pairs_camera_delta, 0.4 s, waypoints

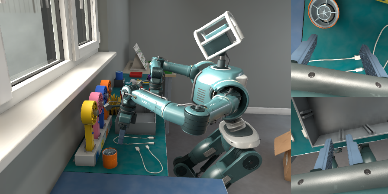R 41 67 1305, -9 93 34, 3 -34 94, 25. L -104 172 1023, -21 92 34, 4 -34 94, 80. Base. Camera 631, 2 -94 -34

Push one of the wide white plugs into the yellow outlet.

R: position x=+0 y=+0 z=-1 rotation rx=+0.0 ry=-0.1 rz=-0.1 grip=-25 | L: position x=-30 y=+24 z=-36 rotation rx=-0.3 ry=-1.1 rz=+3.7 | base forward=+0 left=+0 turn_left=+0.0
